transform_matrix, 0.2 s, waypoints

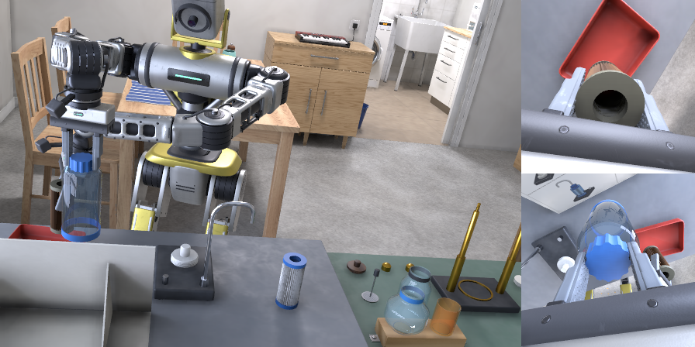R 581 -78 335, -1 0 -100, 9 -100 0, 45. L 425 -208 145, 15 -26 -95, -85 -52 1, 53. Base. Camera 1534 371 796, -91 -9 -40, -16 98 14
right matrix: 0.996 0.092 -0.007 0.581 0.092 -0.996 -0.004 -0.078 -0.007 0.003 -1.000 0.335; gripper: 0.045
left matrix: 0.499 -0.853 0.155 0.425 -0.811 -0.522 -0.264 -0.208 0.306 0.006 -0.952 0.145; gripper: 0.053
base: 0.000 0.000 0.000

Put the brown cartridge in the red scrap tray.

right matrix: 0.996 0.091 -0.007 0.581 0.091 -0.996 -0.004 -0.078 -0.007 0.003 -1.000 0.335; gripper: 0.036
left matrix: 0.499 -0.852 0.155 0.425 -0.810 -0.523 -0.264 -0.208 0.306 0.007 -0.952 0.124; gripper: 0.043
